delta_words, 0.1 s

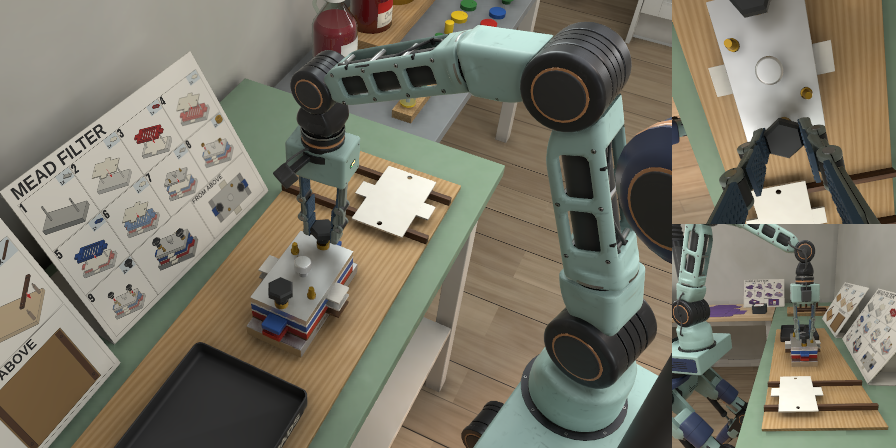R -16 890 839, -1 100 0, -91 0 42, 35. Base. Camera 1824, 0 73 69, 100 -1 0

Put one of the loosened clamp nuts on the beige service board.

R up 1 away 1 ccw 29 close 34
